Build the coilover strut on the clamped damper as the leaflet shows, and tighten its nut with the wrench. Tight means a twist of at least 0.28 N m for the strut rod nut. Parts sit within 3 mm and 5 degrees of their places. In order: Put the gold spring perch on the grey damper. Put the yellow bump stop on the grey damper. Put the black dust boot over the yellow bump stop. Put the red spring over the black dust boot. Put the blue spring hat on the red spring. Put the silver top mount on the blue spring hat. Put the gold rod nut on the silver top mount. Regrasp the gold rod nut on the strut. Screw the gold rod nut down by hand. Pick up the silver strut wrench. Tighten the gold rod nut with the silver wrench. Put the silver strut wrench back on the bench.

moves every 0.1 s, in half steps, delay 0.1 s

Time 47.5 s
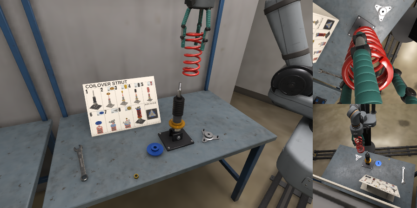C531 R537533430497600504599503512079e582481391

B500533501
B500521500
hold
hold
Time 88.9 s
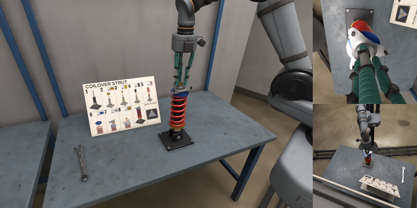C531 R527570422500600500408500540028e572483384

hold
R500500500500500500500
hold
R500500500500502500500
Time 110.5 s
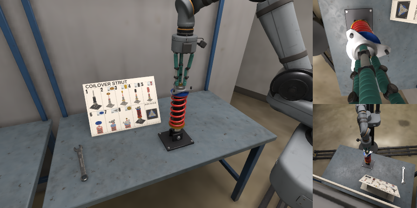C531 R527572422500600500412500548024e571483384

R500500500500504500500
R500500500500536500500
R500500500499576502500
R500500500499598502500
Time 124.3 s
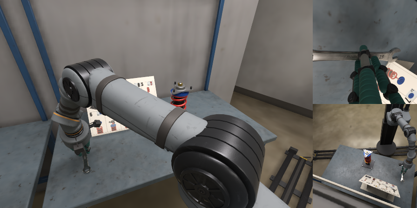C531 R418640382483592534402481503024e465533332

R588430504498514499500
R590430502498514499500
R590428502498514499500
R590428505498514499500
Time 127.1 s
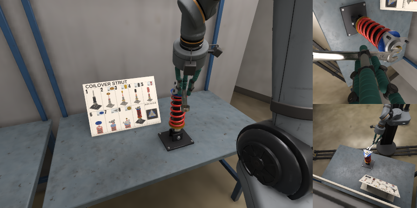C531 R526566390504592538419481555024e544475311

R500502500
R500506500
R500508503
R500510503
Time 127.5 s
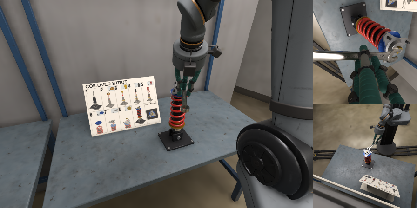C531 R526567391504592539419481555024e544475312

R500510503
R500510503
R499508504
R498504509
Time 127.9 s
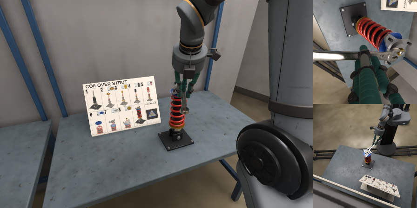C531 R526570391504592538419481556024e543475313

R497502510
R497502510
R498502512
R498502512
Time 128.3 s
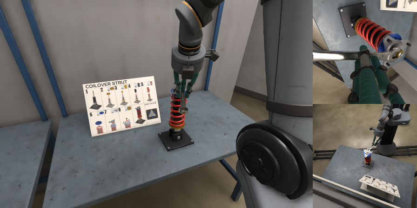C531 R526571394505592538419481556024e542476315

R498500512
R498498512
R498498512
R498500509
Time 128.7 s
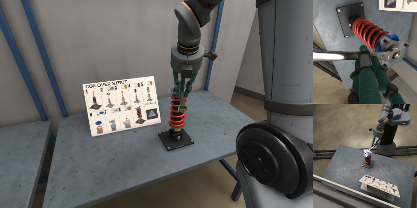C531 R525571396504592538419481556024e541477318

R498500509
R499498507
hold
hold
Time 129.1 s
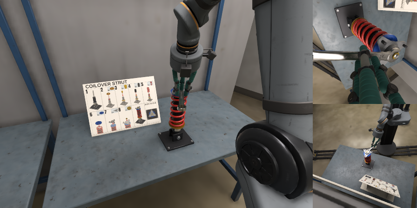C531 R525571398505592538419481556024e541477319

R490498502500508500500
R483498504500520500500
R476500506500526500500
R475500508503528500500
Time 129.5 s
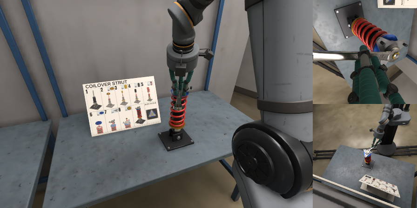C531 R523571398508593537425481563024e538478320

R474500509502530501500
R473500511502532501500
R471500512502532501500
R471500515502532501500
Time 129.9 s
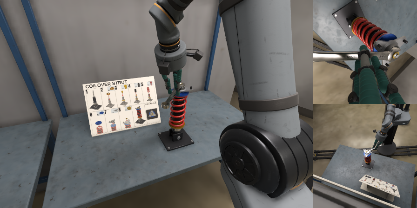C531 R517571400518592534442482579024e530479324

R473500516502530501500
R476500516503528503500
R477500518503526503500
R480500517503524503500
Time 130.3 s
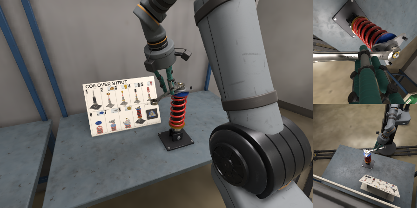C531 R513571402525592530459482589024e521484330

R487500512503514503500
hold
hold
R499500502503494503500
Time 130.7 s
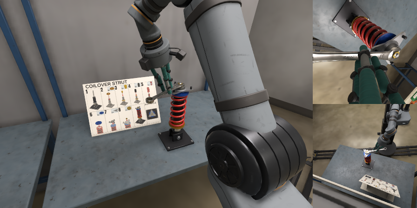C531 R511571403528592527469482593024e517486333

R501500496503488503500
R496498483502488501500
R486494470
R473484470500494500500
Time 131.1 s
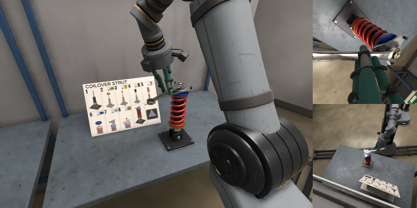C531 R511571401525592529464481591024e519484330

R459478474500490500500
R430484480499480502500
R408496482500476500500
R395516485500472500500
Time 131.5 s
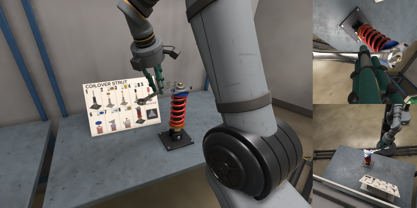C531 R500567396522592532455481587024e517482325

R395536487500470500500
R405554488500470500500
R413566489499470502500
R418574488500472503500
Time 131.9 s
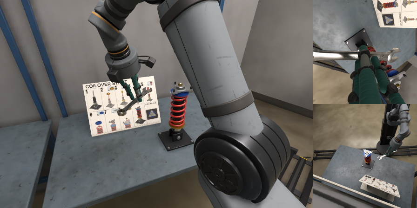C531 R478577392515592535437481576024e506485325

R422576489500472503500
R424578488500470500500
R422578489500470500500
R421578491500472503500
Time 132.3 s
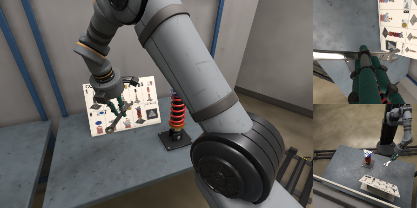C531 R461594389508592537422482561024e495492328

R422578489500472503500
R424578491500472503500
R422578489502472501500
R424578491502470501500
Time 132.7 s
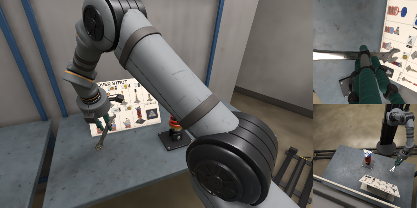C531 R444611387499593538412482543024e483503331

R422578489500470503500e458570509
R424578491499472502500e459576508
R424578491502472501500
R421580491502472501500
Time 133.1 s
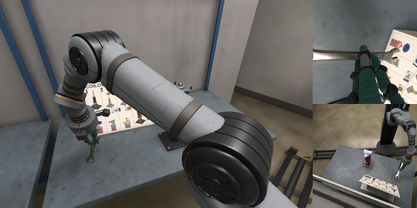C531 R428629384492593536404482524024e472519332

R424576491500472503500
R437568494500474503500
R456558497502480501500
R474546499502486501500
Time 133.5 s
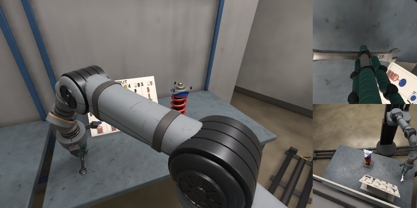C531 R413645381485593533402482505024e463537331

R486536501500490503500
R495530503500494503500
R499526502
R500516500
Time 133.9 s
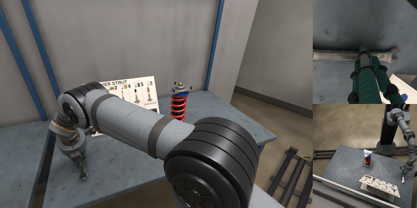C531 R410653381482593532402481498024e462546331

hold
hold
hold
R500500500500500500510
R500500500500500500508
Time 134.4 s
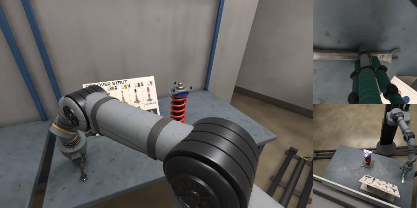C531 R410655381481593532402481498024e461548331

hold
R502500501
hold
hold
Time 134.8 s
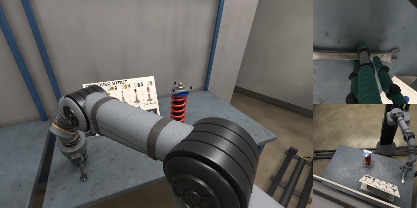C531 R410655381481593532402481498032e461548331

R500496500
R501480498
R504460495
R511434491
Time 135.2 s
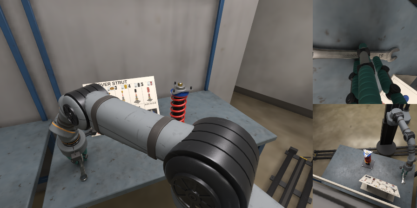C531 R410653381481593533402481498032e462546331

R516412484
R524402478
R528402474
R528406474
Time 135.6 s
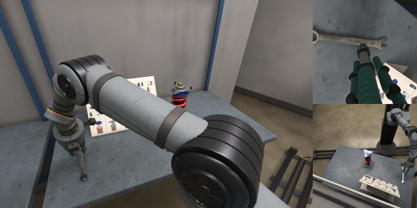C531 R413635378481592533402480498032e465528330

R526416475
R521436481
R513458488
R505480494
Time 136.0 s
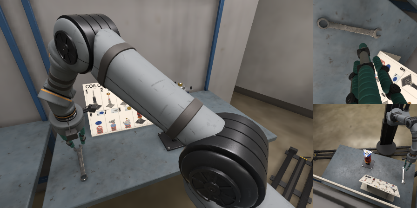C531 R418617374481592533402480498032e472510326

hold
hold
hold
hold
